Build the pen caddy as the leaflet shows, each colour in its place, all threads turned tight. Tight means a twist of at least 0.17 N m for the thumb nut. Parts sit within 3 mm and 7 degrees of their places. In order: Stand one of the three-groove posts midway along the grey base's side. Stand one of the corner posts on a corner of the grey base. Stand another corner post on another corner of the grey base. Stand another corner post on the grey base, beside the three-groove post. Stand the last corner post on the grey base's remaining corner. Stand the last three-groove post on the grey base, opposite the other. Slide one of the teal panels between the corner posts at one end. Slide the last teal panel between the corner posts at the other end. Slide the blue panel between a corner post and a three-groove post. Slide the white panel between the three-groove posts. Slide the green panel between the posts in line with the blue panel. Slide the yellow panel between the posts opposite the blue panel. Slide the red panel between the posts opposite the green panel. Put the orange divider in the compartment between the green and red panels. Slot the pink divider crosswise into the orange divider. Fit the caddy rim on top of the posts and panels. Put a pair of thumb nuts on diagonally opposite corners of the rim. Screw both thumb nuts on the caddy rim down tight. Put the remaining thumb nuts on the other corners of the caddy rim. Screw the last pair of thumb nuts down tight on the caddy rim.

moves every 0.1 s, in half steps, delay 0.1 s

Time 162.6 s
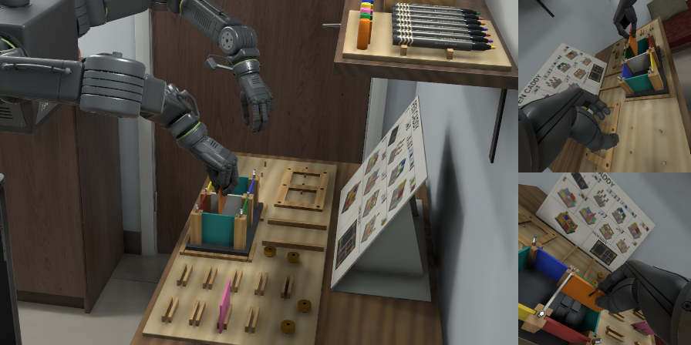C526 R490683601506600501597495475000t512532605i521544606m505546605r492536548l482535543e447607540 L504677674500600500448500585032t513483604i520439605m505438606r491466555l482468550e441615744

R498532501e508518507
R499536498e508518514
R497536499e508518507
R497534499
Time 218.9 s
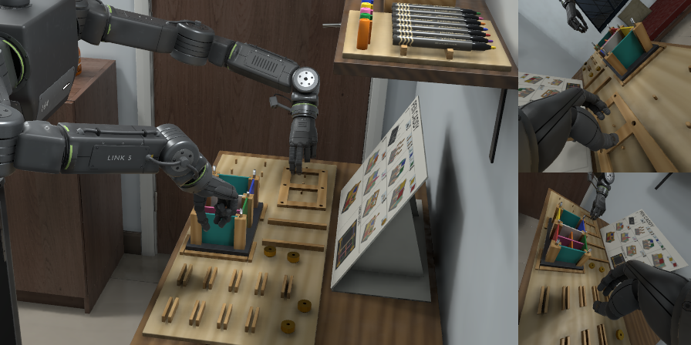C526 R487677557500600500574500567016t513525604i520554605m505553605r492533555l482533550e408616506 L531701667504600494511506599032t512483604i520438605m505438605r492466555l482467550e465640708

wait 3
L497498499
hold
hold
L496516500
L496536500502500499500
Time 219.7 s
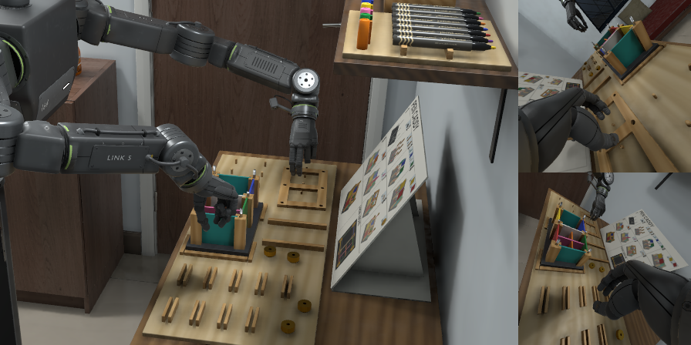C526 R487677557500600500574500567016t513525604i520554605m505553605r492533555l482533550e408616506 L531701667505600494511506599032t512483605i520438605m505438605r492466555l482467550e465640708

L496550500
L496550500
L496534500
L496518500
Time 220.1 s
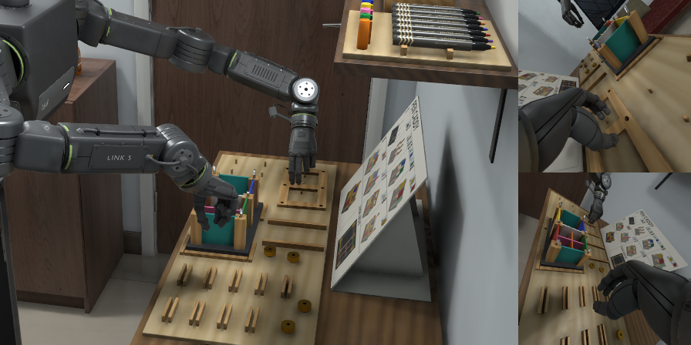C526 R487677557500600500574500567016t513525604i520554605m505553605r492533555l482533550e408616506 L531708667505600494511505599032t512483605i520438605m505438605r492466555l482467550e465643704

hold
L496500502
hold
hold
L496500502
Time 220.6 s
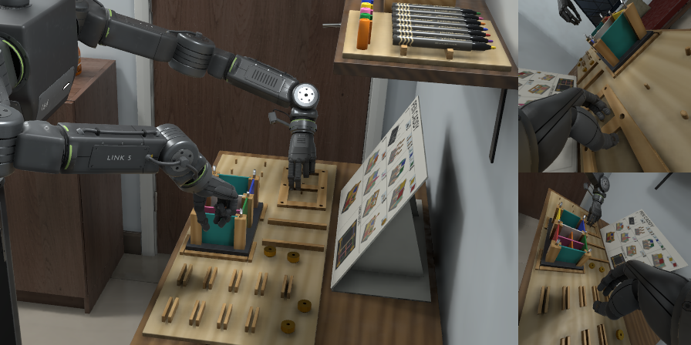C526 R487677557500600500574500567016t513525604i520554605m505553605r492533555l482533550e408616506 L531711667505600495511505599032t512483605i520438605m505438605r492466555l482467550e465644703

L496504502
L496506502
L497506499
L497506499
L496506500
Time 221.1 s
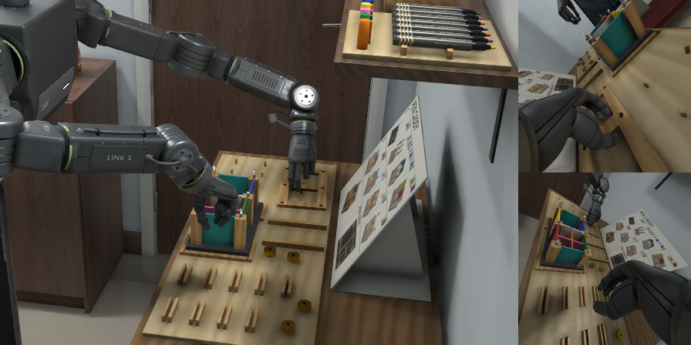C526 R487677557500600500574500567016t513525604i520554605m505553605r492533555l482533550e408616506 L531712667505600494511505599032t512483605i520438605m505438605r492466555l482467550e465645701

L496498502
L496498502
hold
hold
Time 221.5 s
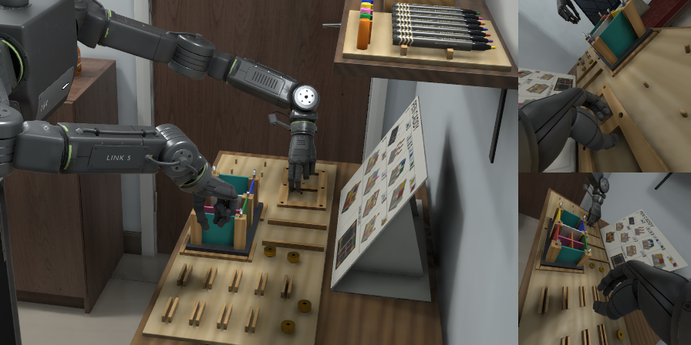C526 R487677557500600500574500567016t513525604i520554605m505553605r492533555l482533550e408616506 L531712667505600495511505599032t513483604i520438605m505438605r492466555l482467550e465645701

hold
hold
L494500501502500499500
L494502501504498498500t500497500i500502500m500502500
Lt500495500i500508500m500508500
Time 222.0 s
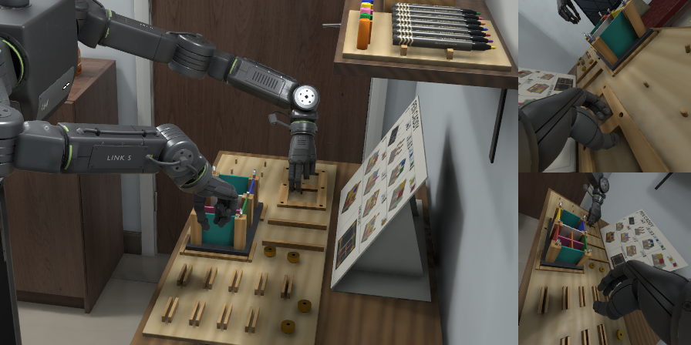C526 R487677557500600500574500567016t513525604i520554605m505553605r492533555l482533550e408616506 L531712667505600495511505599032t513483604i520438605m505438605r492466555l482467550e465645701

L496502500t500495500i500510500m500507500
L496502500502500499500t501494500i500504500
Lt501494500m500504500
Lt501493500
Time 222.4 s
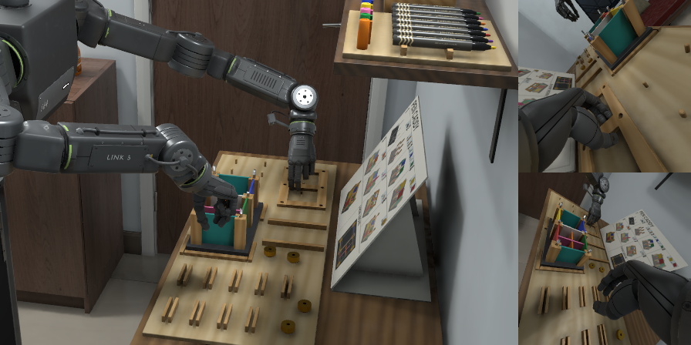C526 R487677558500600500574500567016t513525604i520554605m505553605r492533555l482533550e408616506 L531712667506600497510503599024t512482605i520446605m505445605r492466555l482467550e465645703

Lt501492499i500499500
Lt501494499i500501500m500501500
Lt502487497i499504499m500503498r500500499l500500499
Lt502480495i499508498m500507497r500500497l500500498
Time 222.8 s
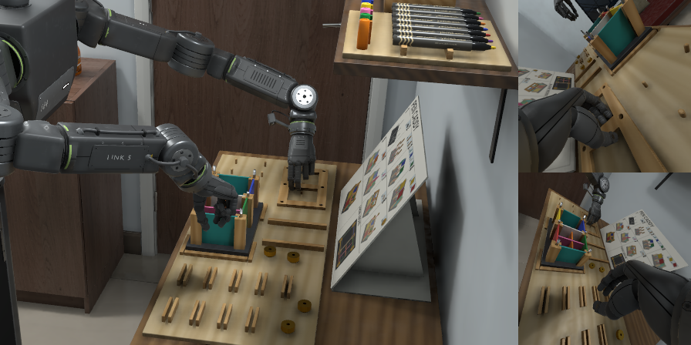C526 R487677558500600500574500567016t513525604i520554605m505553605r492533555l482533550e408616506 L531712668506600498510502599021t512481605i520446605m505447605r492466555l482467550e465645703

Lt503476492i499509497m500509496l501500498
Ll501500498
Li499508497m499510496r500500498l501500498
Lr500500498l500500498
Lr500500498l500500498
Lr500500498l500500498
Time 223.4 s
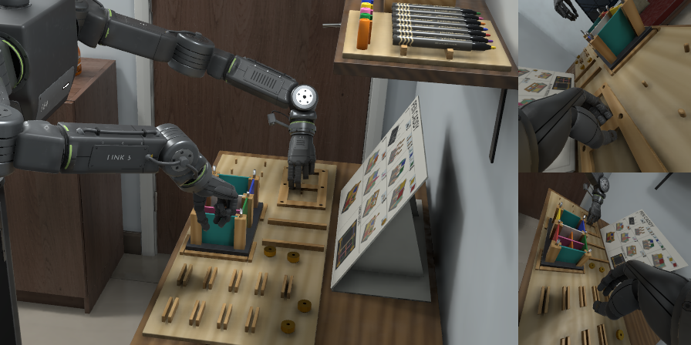C526 R487677558500600500574500567016t513525604i520554605m505553605r492533555l482533550e408616506 L531712668506600498510502599017t512478605i520449604m505449605r492467551l483467545e465645703

hold
L497500499m500509496r500500498l500499499
L497498499
L497492499
L496486500
L496480502t502478493r499499499l500499499
L496476502
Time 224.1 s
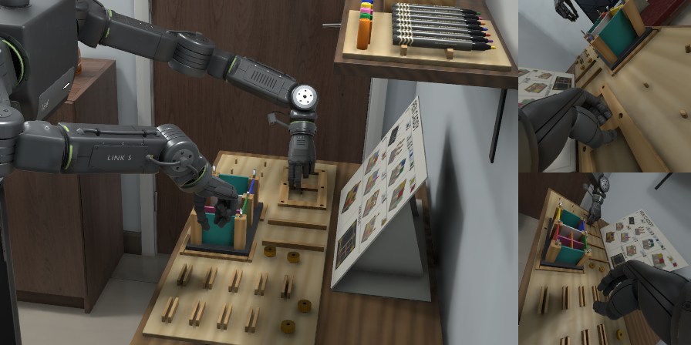C526 R487677557500600500574500567016t513525604i520554605m505553605r492533555l482533550e408616506 L531711667506600497510502599017t512478604i520448604m505448605r492467549l482466544e465644703

L496470500
L496466502
L496464502i498510497r500499499l500499499
L496466500
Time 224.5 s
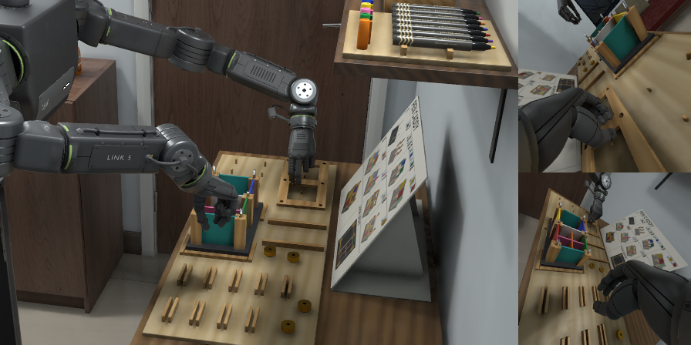C526 R487677557500600500574500567016t513525604i520554605m505553605r492533555l482533550e408616506 L531707667506600497510502599005t513469603i519452603m505451604r491466548l482466543e465643706

L496472502t499512504i501495502m501493503r500501508l501502507
Li501494503
Li501495502
Lr500500502
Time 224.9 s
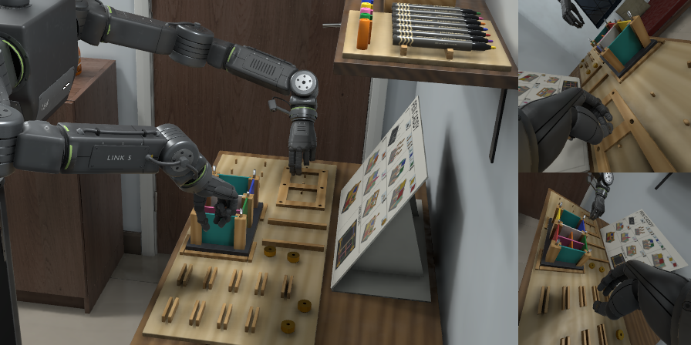C526 R487677557500600500574500567016t513525604i520554605m505553605r492533555l482533550e408616506 L531703667506600497510502599001t513466602i519452604m505452603r492466551l482467546e464641709

Lt500503501i500498500m500498501
L498502501502502499500t500507501i500493500m500493501
L498508501504504500500t500510500i500490500m500490500
L498514501
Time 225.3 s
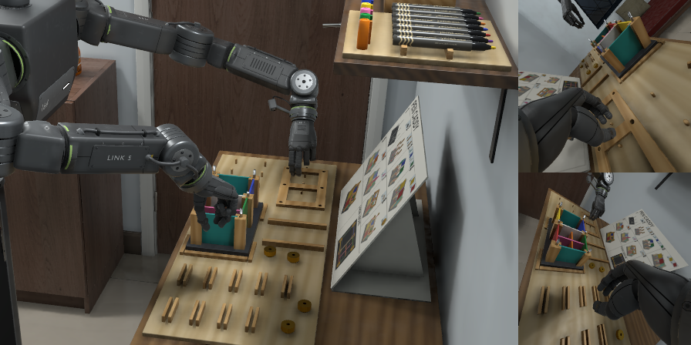C526 R487677558500600500574500567016t513525604i520554605m505553605r492533555l482533550e408616506 L531702667506600497511502599016t512475605i520446605m506446605r491467555l482467550e464640709

L498522501
L496526502
L496528502
L496526500
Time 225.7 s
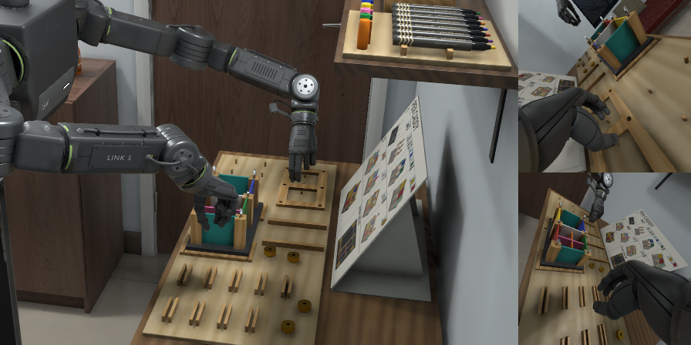C526 R487677557500600500574500567016t513525604i520554605m505553605r492533555l482533550e408616506 L531706668505600499512500599032t512483604i520438605m506439605r491467555l482467550e465642706

L496526502
L496522502
L496518502
hold
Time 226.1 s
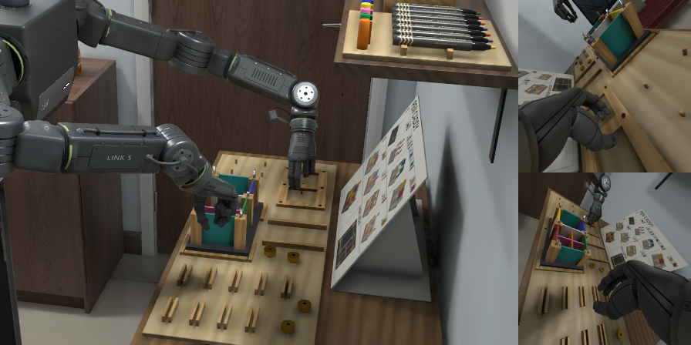C526 R487677557500600500574500567016t513525604i520554605m505553605r492533555l482533550e408616506 L531710668505600499512500599032t512483604i520438605m506438605r491467555l482467550e465644703

hold
L496500500
Lt500499500i500501500
Lt500495500i500505500m500504500
hold
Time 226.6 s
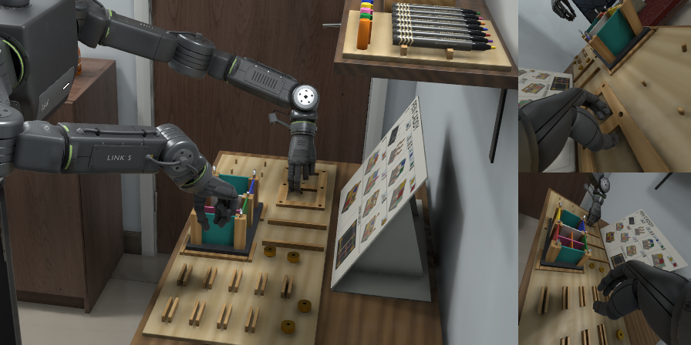C526 R487677557500600500574500567016t513525604i520554605m505553605r492533555l482533550e408616506 L531712668505600499512500599032t512483604i520438605m506438605r491467555l482467550e465645702

Li500505500m500504500
Lt500497500i500505500m500504500
Lt500497500m500504500
Lt500497500
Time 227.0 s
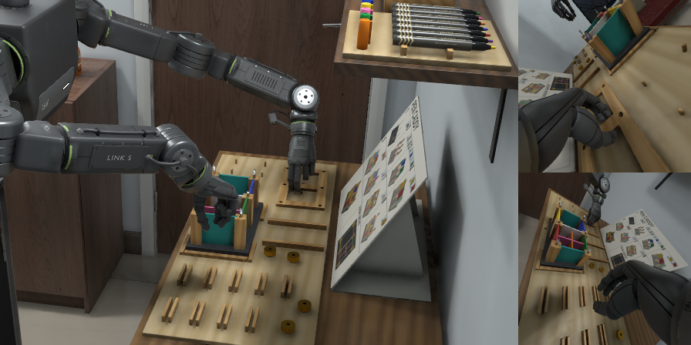C526 R487677557500600500574500567016t513525604i520554605m505553605r492533555l482533550e408616506 L531712668505600499512500599022t512478604i520444605m506443605r491467555l482467550e465645702

Lt500499500m499500500
Lt501494499i499503499m500502499r500499499l500500499
Lt501490497i499506498m500504498r500500497l500500498
Lt501489497
L494498501501500502500t501489497i499507498m500505498r500500498l501500498
L490498502r500500498l501500498
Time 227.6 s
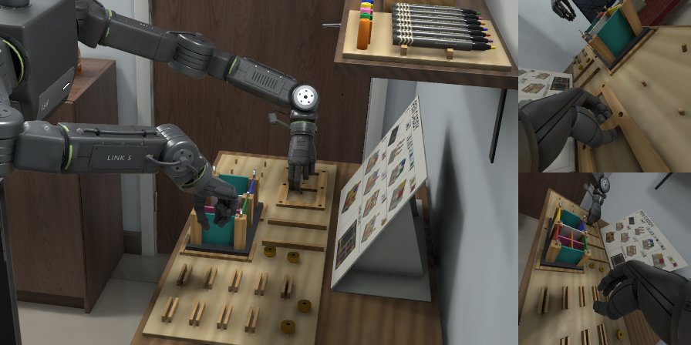C526 R487677557500600500574500567016t513525604i520554605m505553605r492533555l482533550e408616506 L531712668505600499512500599018t513476604i520446605m505445605r492466554l482467549e465645702

L482498504r500500498
L476498504501500502500r500500498l500500498
L470498507
L470498507499498503500m499505499r500500498l500500498
